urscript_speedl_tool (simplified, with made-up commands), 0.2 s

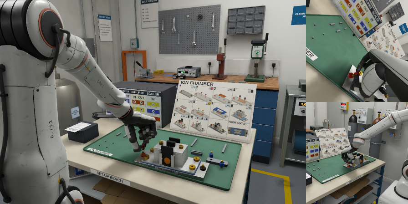R -52 441 830, 24 97 -11, 43 0 90, 3, tips 24 49 154, 26 83 156, 9 63 90, -14 61 80, -31 59 72. Base. Camera 491, -1 27 96, 100 3 0

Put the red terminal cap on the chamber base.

speedl(in_tool([0.003, 0.001, 0.012, 0.00, 0.00, 0.00]), a=5)
rq_move(254)
set_thumb([0.003, -0.007, 0.004])
set_index([-0.003, 0.004, 0.006])
set_middle([0.000, -0.001, 0.006])
set_ring([-0.002, -0.003, 0.005])
set_little([0.000, 0.000, 0.000])
set_base([0.000, 0.000, 0.00])
